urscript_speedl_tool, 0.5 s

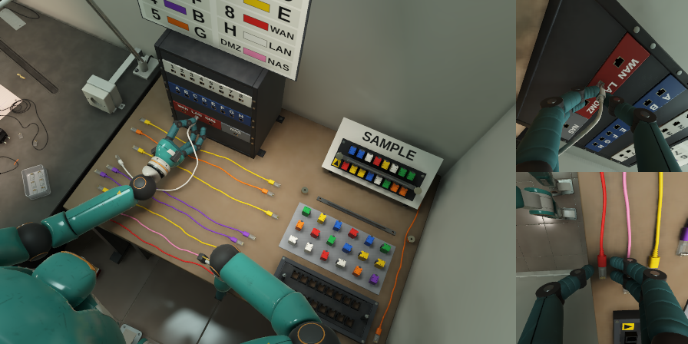R -39 1154 225, 0 100 0, 44 0 90, 22, tips 0 -20 146, 12 19 147, -12 19 147. L -153 1057 659, 53 -5 85, -49 -83 26, 11, tips 0 6 145, 12 -11 143, -12 -33 147. Base. Camera 1171, 3 90 43, 100 -3 0

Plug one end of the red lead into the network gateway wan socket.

speedl(in_tool([0.000, 0.000, 0.000, 0.00, 0.00, 0.00]), a=5) # right
rq_move(235) # right
set_thumb([0.000, 0.012, 0.001]) # right
set_index([0.000, -0.013, 0.000]) # right
set_middle([0.000, -0.019, -0.003]) # right
speedl(in_tool([0.005, -0.004, 0.005, -0.10, -0.10, 0.01]), a=5) # left
rq_move(255) # left
set_thumb([0.000, 0.000, 0.000]) # left
set_index([0.000, 0.000, 0.000]) # left
set_middle([0.000, 0.000, 0.000]) # left
set_base([0.000, 0.000, 0.000])
